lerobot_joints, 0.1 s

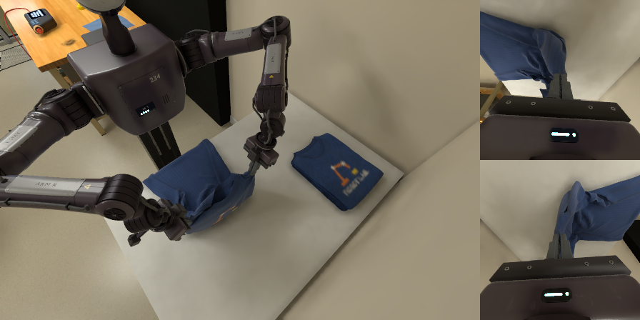R joints 112 47 -109 101 -67 26 58, 503 -143 246, 0 34 -94, -100 0 0, 3. L joints 112 46 -109 101 -67 25 59, 504 135 246, 0 -34 -94, 100 0 0, 2. Torso joints 758. Base. Camera 774 -160 942, -41 35 -84, 66 75 0
{"right_j1.pos": 111.9, "right_j2.pos": 46.7, "right_j3.pos": -109.1, "right_j4.pos": 100.8, "right_j5.pos": -66.9, "right_j6.pos": 25.6, "right_j7.pos": 58.3, "right_grip.pos": 3, "left_j1.pos": 111.7, "left_j2.pos": 45.7, "left_j3.pos": -108.5, "left_j4.pos": 101.0, "left_j5.pos": -66.6, "left_j6.pos": 24.9, "left_j7.pos": 59.4, "left_grip.pos": 2, "t1.pos": 758.5, "forward.pos": 0.0, "left.pos": 0.0, "turn_left.pos": 0.0}

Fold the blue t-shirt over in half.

{"right_j1.pos": 112.0, "right_j2.pos": 48.5, "right_j3.pos": -108.3, "right_j4.pos": 104.2, "right_j5.pos": -67.1, "right_j6.pos": 24.7, "right_j7.pos": 59.8, "right_grip.pos": 1, "left_j1.pos": 111.7, "left_j2.pos": 47.7, "left_j3.pos": -107.8, "left_j4.pos": 104.5, "left_j5.pos": -66.9, "left_j6.pos": 24.0, "left_j7.pos": 60.9, "left_grip.pos": 0, "t1.pos": 758.5, "forward.pos": 13.4, "left.pos": 0.0, "turn_left.pos": 0.0}
